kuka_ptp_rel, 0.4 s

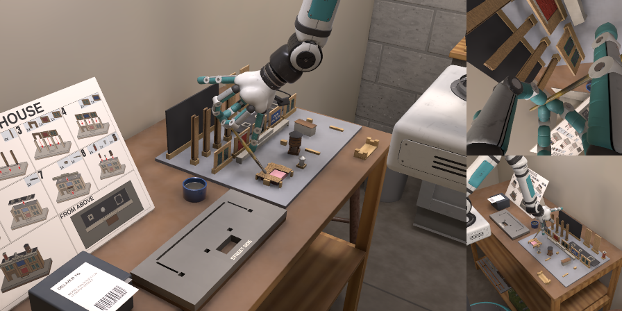R joints 11 39 126 137 33 118, 611 -9 136, 65 25 -72, -18 97 17, 3, tips 0 -8 132, 100 -32 140, 6 8 133, -6 8 133, -100 -33 140. Torso joints 865. Base. Camera -16 952 690, 45 -74 -49, -84 -54 4

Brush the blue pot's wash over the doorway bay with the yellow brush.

PTP_REL {A1 1.62, A2 -0.56, A3 4.37, A4 1.71, A5 3.02, A6 -4.00}
GRIP(0.0)
